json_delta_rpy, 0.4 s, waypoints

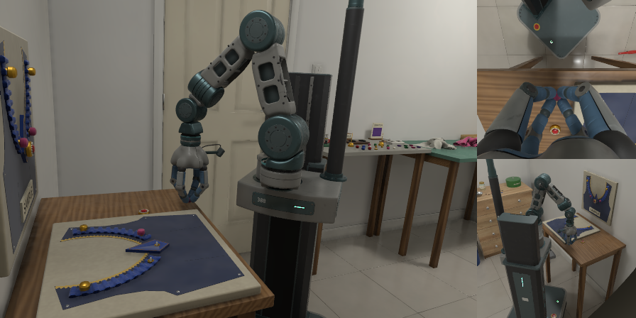R 205 -237 48, 0 0 -100, 100 -2 0, 11, tips 0 -14 157, 15 0 157, 0 16 157, -15 0 158. Base. Camera 1093 221 400, -92 -32 -22, -34 94 6

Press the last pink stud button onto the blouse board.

{"arm": {"position": {"x": 82.3, "y": 22.4, "z": 41.4}, "rotation": {"roll": 0.2, "pitch": 0.0, "yaw": 0.1}, "grip": 0.00, "thumb": {"thumb_x": 0.0, "thumb_y": 3.6, "thumb_z": -1.9}, "index": {"index_x": -8.6, "index_y": 0.0, "index_z": -3.9}, "middle": {"middle_x": 0.0, "middle_y": -8.6, "middle_z": -3.9}, "ring": {"ring_x": 9.4, "ring_y": 0.0, "ring_z": -4.2}}}
